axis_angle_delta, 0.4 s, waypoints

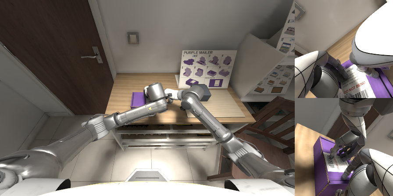R 579 -107 892, 16 22 -96, 55 79 27, 15, tips 15 29 134, 16 71 135, 7 47 80, -11 43 71. L 597 -16 900, 2 10 -99, -98 -19 -4, 36, tips 14 -25 134, 25 -76 135, 6 -77 135, -11 -77 131. Base. Head 0 50. Camera 131 -2 1471, 64 0 -77, 0 -100 0

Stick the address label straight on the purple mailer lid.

right position: 0.0 0.1 -0.5; rotation: -0.52 0.82 0.23 0.6; gripper: 1.6; thumb: 0.0 0.0 0.0; index: 0.0 0.1 0.0; middle: 0.0 0.0 0.0; ring: 0.0 0.0 0.0
left position: 0.5 0.7 -0.3; rotation: 0.39 0.92 0.01 0.2; gripper: 3.6; thumb: 0.0 0.0 0.0; index: 0.0 0.0 0.0; middle: 0.0 0.0 0.0; ring: 0.0 0.0 0.0
base: 0.0 0.0 0.0
head: 0.1 -0.1
